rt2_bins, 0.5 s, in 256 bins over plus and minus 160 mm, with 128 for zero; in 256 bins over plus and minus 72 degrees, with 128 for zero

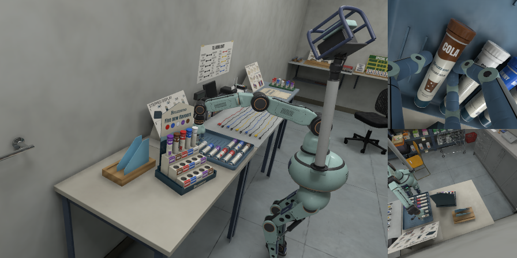R 618 277 24, 0 -2 -100, -100 1 0, 22, tips 0 -39 147, 7 5 147, -7 4 147. Base. Camera -80 1707 853, 41 -81 -41, -86 -49 11

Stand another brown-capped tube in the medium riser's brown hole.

0 128 128 128 128 128 128 247 128 148 127 129 126 127 129 126 127 128 128 128
